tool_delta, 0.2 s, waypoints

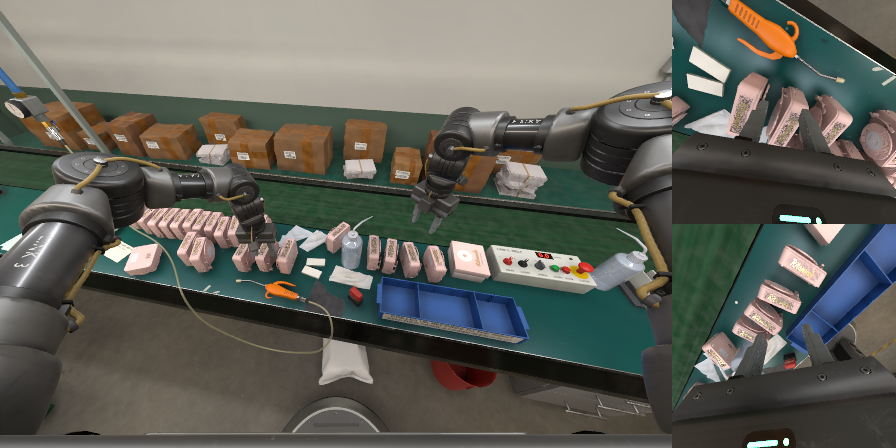R 265 484 471, 0 100 0, 63 0 -78, 50. L -244 612 462, 0 100 1, -100 0 -2, 44. Base. Head 0 46. Camera 738, 0 72 70, 100 0 0

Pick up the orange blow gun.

R500500500500501501500 L541490500500501480500 B500500500 E499500
